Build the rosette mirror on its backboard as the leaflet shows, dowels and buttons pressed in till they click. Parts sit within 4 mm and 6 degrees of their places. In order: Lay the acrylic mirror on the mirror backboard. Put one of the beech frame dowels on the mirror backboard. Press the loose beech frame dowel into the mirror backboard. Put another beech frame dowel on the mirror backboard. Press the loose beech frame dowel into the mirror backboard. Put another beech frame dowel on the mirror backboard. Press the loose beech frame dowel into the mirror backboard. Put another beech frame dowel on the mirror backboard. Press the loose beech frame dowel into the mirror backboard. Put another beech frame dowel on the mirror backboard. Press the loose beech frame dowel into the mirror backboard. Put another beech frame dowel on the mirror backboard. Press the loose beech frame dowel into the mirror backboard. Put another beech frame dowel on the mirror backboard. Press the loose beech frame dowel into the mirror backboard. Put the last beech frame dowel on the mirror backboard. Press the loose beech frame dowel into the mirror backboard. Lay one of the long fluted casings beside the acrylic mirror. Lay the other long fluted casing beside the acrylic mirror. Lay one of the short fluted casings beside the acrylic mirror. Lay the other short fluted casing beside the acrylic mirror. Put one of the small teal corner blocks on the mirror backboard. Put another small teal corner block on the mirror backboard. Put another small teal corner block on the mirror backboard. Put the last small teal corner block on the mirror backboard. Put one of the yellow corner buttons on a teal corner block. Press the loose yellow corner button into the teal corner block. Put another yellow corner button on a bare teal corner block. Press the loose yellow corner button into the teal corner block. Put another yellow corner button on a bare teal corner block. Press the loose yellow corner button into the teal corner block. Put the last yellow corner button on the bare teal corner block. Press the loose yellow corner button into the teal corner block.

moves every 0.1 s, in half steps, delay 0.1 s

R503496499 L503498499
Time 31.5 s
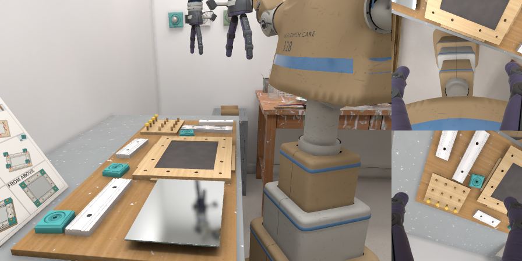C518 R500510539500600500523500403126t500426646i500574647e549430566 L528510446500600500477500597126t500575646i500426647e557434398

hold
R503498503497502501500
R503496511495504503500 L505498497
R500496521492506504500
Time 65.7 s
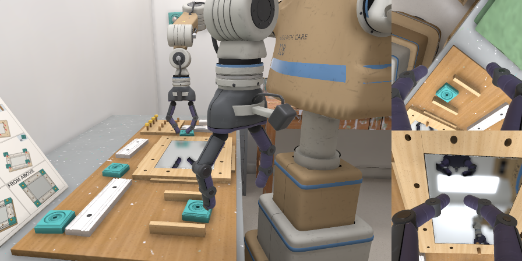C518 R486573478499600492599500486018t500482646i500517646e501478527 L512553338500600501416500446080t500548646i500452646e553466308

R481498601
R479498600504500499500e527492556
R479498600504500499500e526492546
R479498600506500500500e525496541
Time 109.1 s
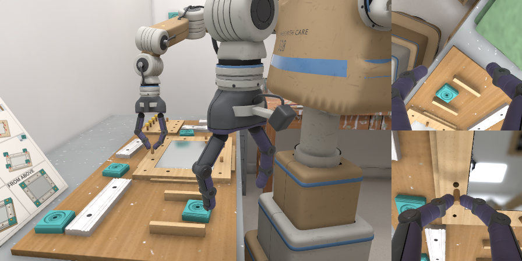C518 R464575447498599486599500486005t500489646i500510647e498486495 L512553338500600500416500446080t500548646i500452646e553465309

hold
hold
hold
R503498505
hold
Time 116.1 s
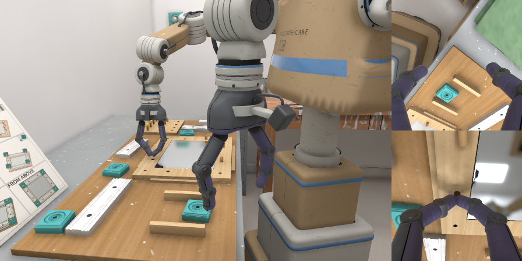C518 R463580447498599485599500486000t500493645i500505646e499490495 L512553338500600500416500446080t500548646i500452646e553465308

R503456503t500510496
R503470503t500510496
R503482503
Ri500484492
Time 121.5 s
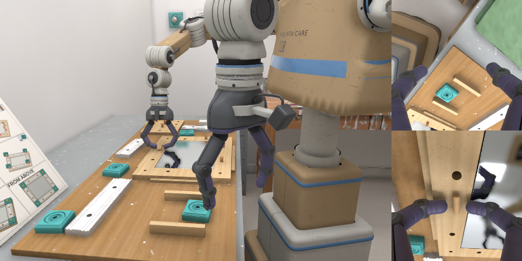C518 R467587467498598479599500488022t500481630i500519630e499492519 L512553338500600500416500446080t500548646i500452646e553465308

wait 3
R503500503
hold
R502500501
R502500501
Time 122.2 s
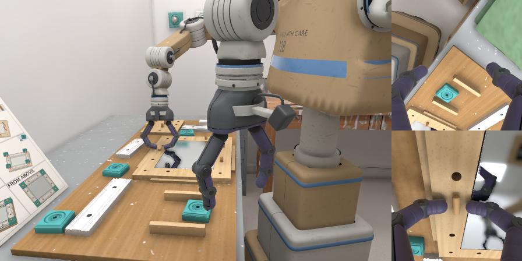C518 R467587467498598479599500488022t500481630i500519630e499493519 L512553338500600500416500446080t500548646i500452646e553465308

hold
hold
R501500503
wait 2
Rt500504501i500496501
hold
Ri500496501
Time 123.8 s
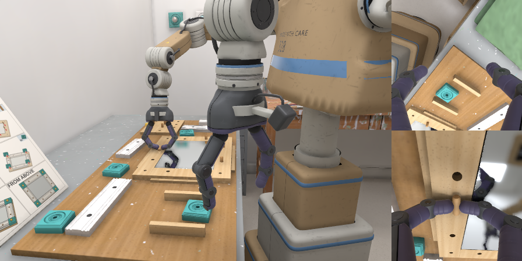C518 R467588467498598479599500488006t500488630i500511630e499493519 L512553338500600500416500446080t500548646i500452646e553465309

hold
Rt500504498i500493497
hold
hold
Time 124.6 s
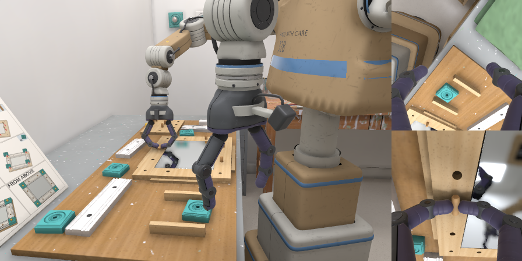C518 R467586467498598479599500488005t500488629i500509630e499492519 L512553338500600500416500446080t500548646i500452646e553465308

R504474501i500497499
R501466503
R501446503
R504428501500502500500
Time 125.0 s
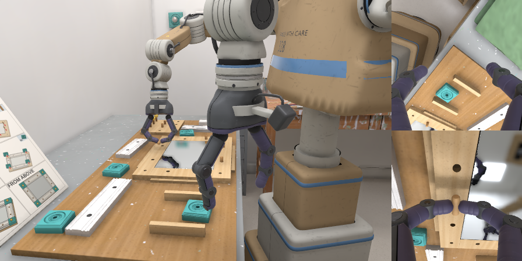C518 R467581467498598479599500488005t500488629i500509630e499489521 L512553338500600500416500446080t500548646i500452646e553465308

R505438504504514499500t500503499i500496498
R507460504511528497500i500495498
R509474505514534496500i500494497
R508482507514534494500t500504498
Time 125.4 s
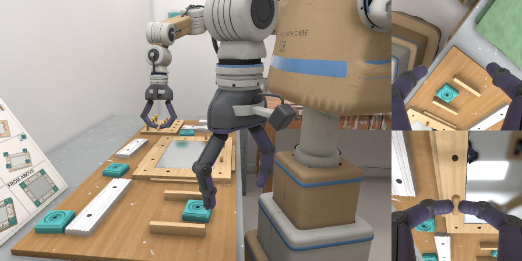C518 R468568468496599484597500474005t500488630i500509630e499481520 L512553338500600500416500446080t500548646i500452646e553465308

R508488507514534494500i500493496e495482463
R508492507514534494500t500505497e495474461
R506492508513534493500i500492496e498474460
R506494508513534493500e498484458
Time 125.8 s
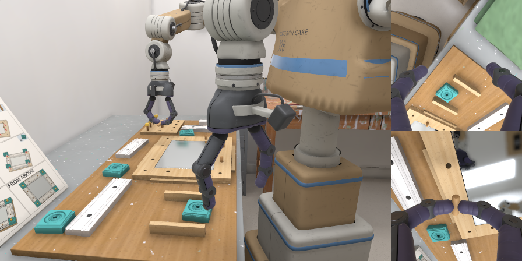C518 R469566469497600494588500453004t500488630i500509630e498478515 L512553338500600500416500446080t500548646i500452646e553465308

R506494506511534491500e500484460
R508494509511534491500t500503499i500494497e500492458
R506494508511534491500i500495498e500500458
R506494508509534490500t500502499i500496498e501496463
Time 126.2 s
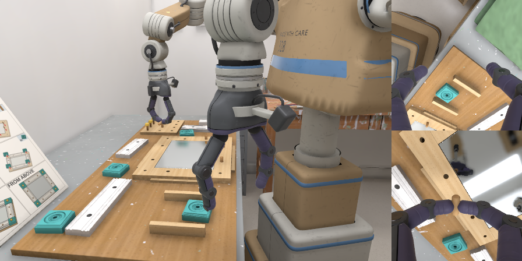C518 R470566470503600503573500431004t500488630i500509630e498474507 L512553338500600500416500446080t500548646i500452646e553465308

R508496509510534488500e501500463
R507496511508534488500e504500461
R507498511508534488500e500506466
R505496510508534488500e501514463
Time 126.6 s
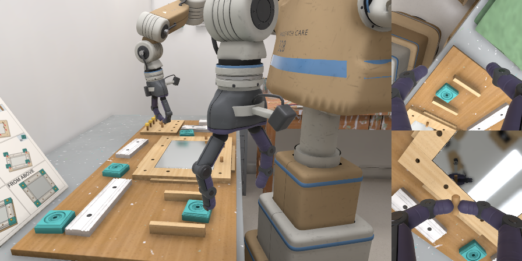C518 R471565472515599508549500413004t500488630i500509631e499474499 L512553338500600500416500446080t500548646i500452646e553465308

R505498510506532487500e501516463
R507498511504532487500e502516467
R507498511504534487500e501516469
R509500511504534487500e503518471
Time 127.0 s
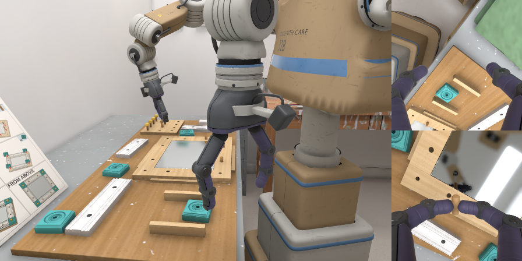C518 R472565474525597507529500404004t500488630i500509631e499475494 L512553338500600500416500446080t500548646i500452646e553464308

R507498513502534486500
R507498513500534485500
R509500513500534487500
R513500512500534487500e495512509
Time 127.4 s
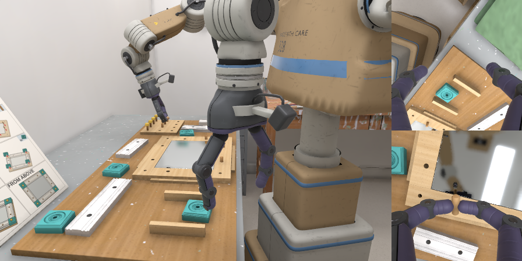C518 R473565475538593500500500400004t500488630i500509631e499481490 L512553338500600500416500446080t500548646i500452646e553465308

R512498514498536487500e494494532
R511498512497528491500e494494532
R512498510495530488500t500503498i500495497e494506527
R509498511495538484500t500503499i500496498e496516528
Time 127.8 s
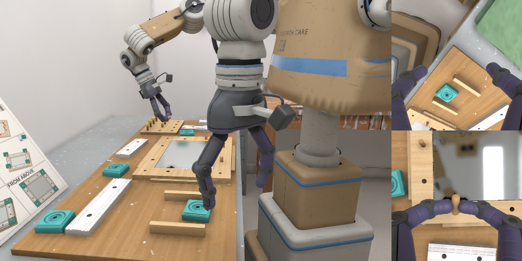C518 R474565477544589489476500403004t500488630i500509631e498480497 L512553338500600500416500446080t500548646i500452646e553465308

R507500517495538484500e496524526
R507500519493536487500e497526530
R508500515493534489500
R510498514491534489500
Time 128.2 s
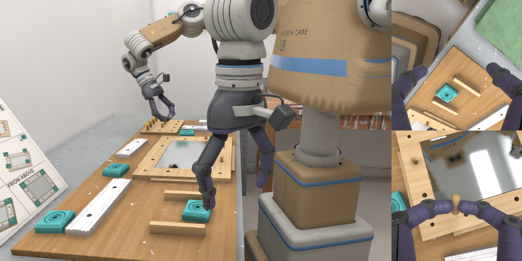C518 R475565480548583471449500414004t500488630i500509631e498484504 L512553338500600500416500446080t500548646i500452646e553465308

R513498512491534489500e501514552
R513500512491534489500e504512562
R513500512489534488500e509512572
R511498512488534490500
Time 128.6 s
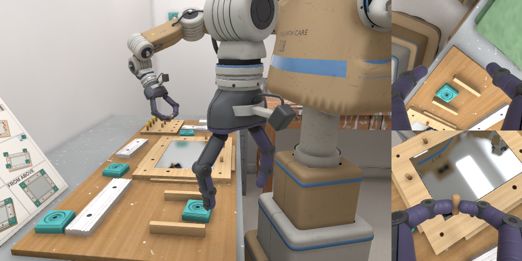C518 R476565481546577456431500428004t500488630i500509631e498486515 L512553338500600501416500446080t500548646i500452646e553465308

R513498512488536492500
R513498512488536492500
R513498512488534492500
R514500510485534493500t500503498i500495497
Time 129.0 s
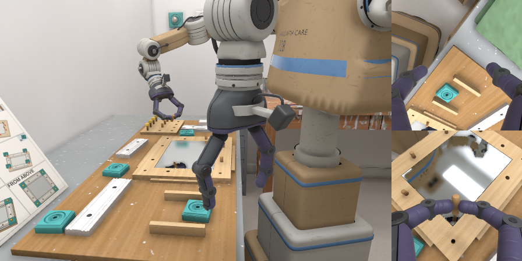C518 R478565483537570439414500449004t500488630i500509631e503491534 L512553338500600501416500446080t500548646i500452646e553465308

R514500510485534495500i500496497
R512498510485536495500
R512498510485534495500i500495497
R512500510484534497500t500504498i500494497
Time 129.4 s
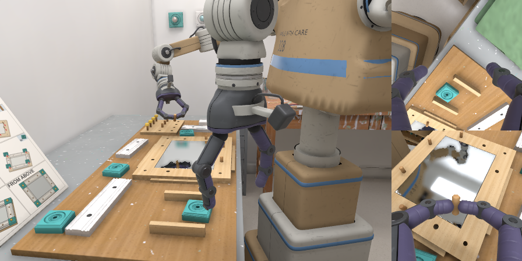C518 R479566485522562424404500472004t500488630i500509630e515500551 L512553338500600500416500446080t500548646i500452646e553465308

R512500510484536499500i500493497
R514500509485536500500i500492496
R514502509485534502500t500505497i500492495
R513502506483534501500i500492495
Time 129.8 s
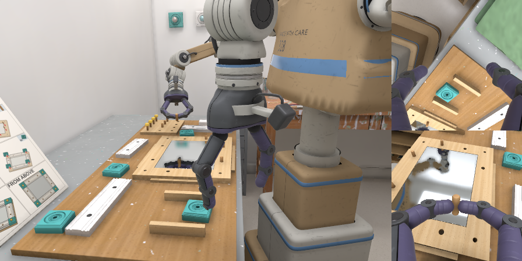C518 R481566487501553415400500498004t500488630i500509631e531505563 L512553338500600500416500446080t500548646i500452646e553465308

R513502506483534501500
R513502506484536504500
R515502505484536505500
R515502505484534505500
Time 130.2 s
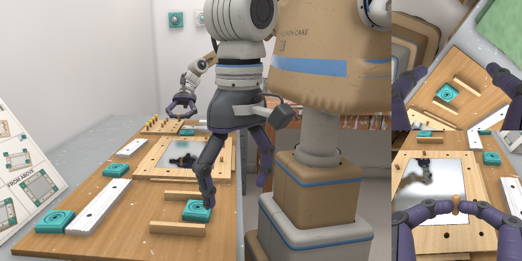C518 R482566489478544413403500525004t500489630i500509630e544505571 L512553338500600500416500446080t500548646i500452646e553465309

R513506504486534506500
R513506504485536508500
R513506504487536509500
R513510504487534509500
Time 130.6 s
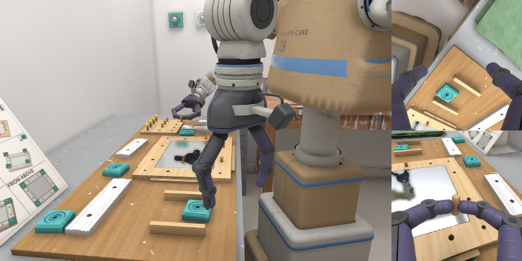C518 R484567490454533418413500549004t500489630i500509630e552506573 L512553338500600500416500446080t500548646i500452646e553465309

R511518504489534509500
R511524504491530510500e517548484
R508532500494518506500
R504534499t500504498i500493496
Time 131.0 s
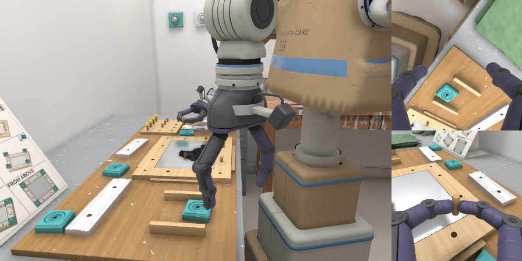C518 R486571492434524429427500568004t500489630i500509630e557513572 L512553338500600500416500446080t500548646i500452646e553465309

R503522497t500502499i500496498
R503506499
hold
hold
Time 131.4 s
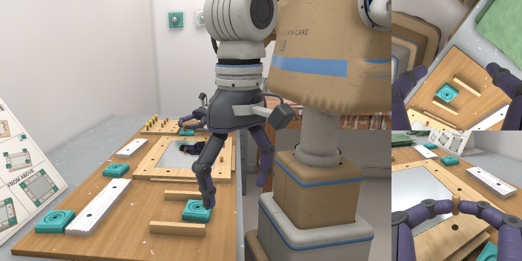C518 R486576492431522431429500570004t500488630i500509631e558518569 L512553338500600500416500446080t500548646i500452646e553465309

R503500499
R503504499
R502508501
R502512501
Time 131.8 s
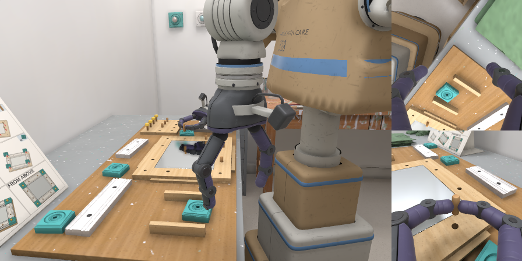C518 R486577492431522431429500570004t500488630i500509631e558518569 L512553338500600500416500446080t500548646i500452646e553465309

R502516501
R503516499
R502516501
R502514501
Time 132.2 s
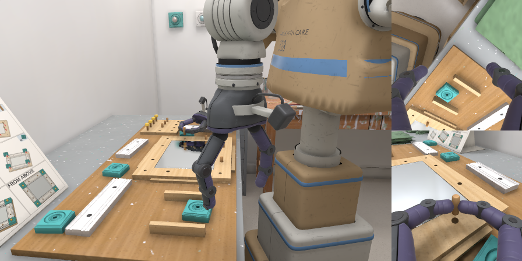C518 R486581492432522431429500570004t500488630i500509631e558522567 L512553338500600500416500446080t500548646i500452646e553465309

R502510501
R503506499
R502506501
R504504501
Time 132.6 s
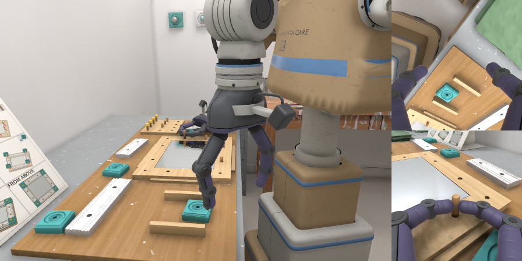C518 R486583492431522431429500570004t500488630i500509631e558524566 L512553338500600500416500446080t500548646i500452646e553465309

R504502501
R503502503
hold
R504500501
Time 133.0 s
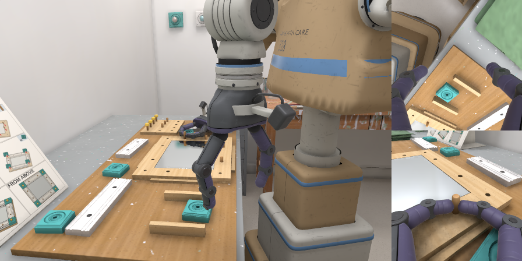C518 R486585492431522431429500570004t500488630i500509631e558524566 L512553338500600500416500446080t500548646i500452646e553465309

hold
hold
Rt500502499i500497498
Rt500501500i500499500
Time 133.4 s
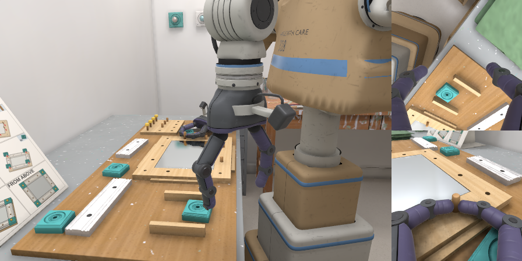C518 R486585493431522431429500570004t500488630i500509631e558524566 L512553338500600500416500446080t500548646i500452646e553465309

Rt500499500i500501500
Rt500496500i500503500
Rt500494500i500506500
Rt500489502i500510500
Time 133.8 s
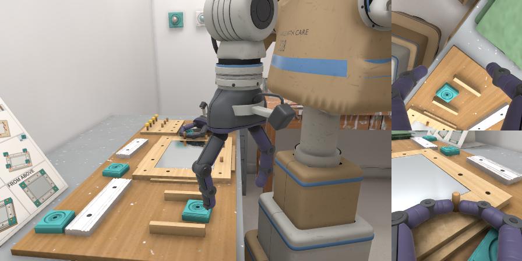C518 R486585493431522431429500570008t500486630i500511631e558524566 L512553338500600500416500446080t500548646i500452646e553465309

Rt500490500
Rt500491500
hold
Rt500496500
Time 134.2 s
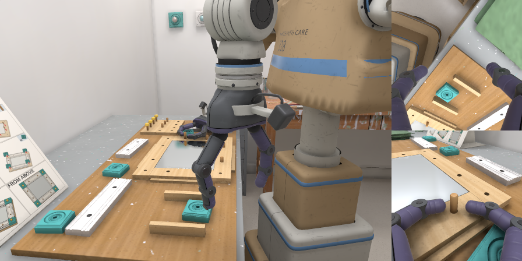C518 R486585493431522431429500570026t500477630i500519631e558524566 L512553338500600500416500446080t500548646i500452646e553465309

R506496500t500497500
R515494507t500498500
R521488515t500499500
R522472517t500500499
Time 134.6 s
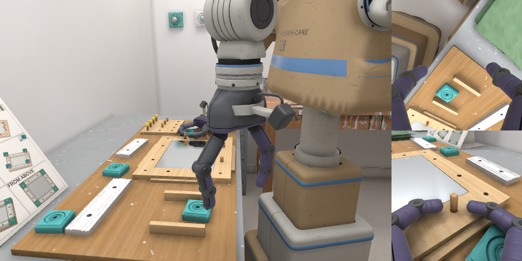C518 R488584494431523431429500570029t500475630i500520631e559522567 L512553338500600500416500446080t500548646i500452646e553465309

R515450513t500503500
R506436506t500504500
R504436501
R503448499t500502500
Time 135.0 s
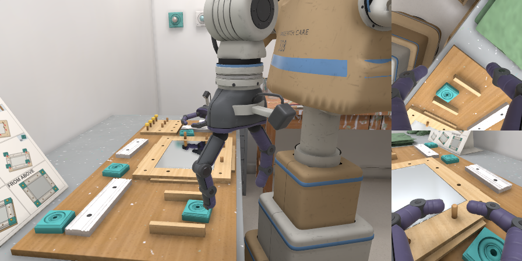C518 R490573496431523431429500570026t500478630i500520631e559515571 L512553338500600500416500446080t500548646i500452646e553465309

R503464499
R502480501t500501500
hold
hold
